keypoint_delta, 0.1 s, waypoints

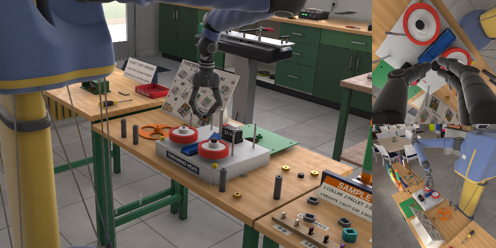R 92 578 1617, 1 100 0, -99 1 13, 12, tips 0 -17 176, 15 17 178, -15 18 177. Base. Camera 1548, 1 36 93, 100 -3 0

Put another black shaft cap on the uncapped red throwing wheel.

R430527532483501501507500498t500507497i500493498m500494498 B499500500
